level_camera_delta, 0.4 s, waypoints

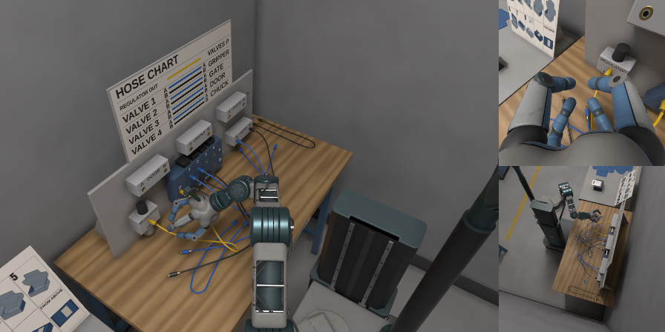R -220 959 735, -79 60 -7, 37 56 74, 38, tips 0 -28 157, 28 0 157, 0 29 157, -29 0 158. Base. Camera 1146, 1 69 73, 100 -1 0

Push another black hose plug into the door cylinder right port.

R483600439499476502501t500501500i501500500m500501500r500500500 B500500500
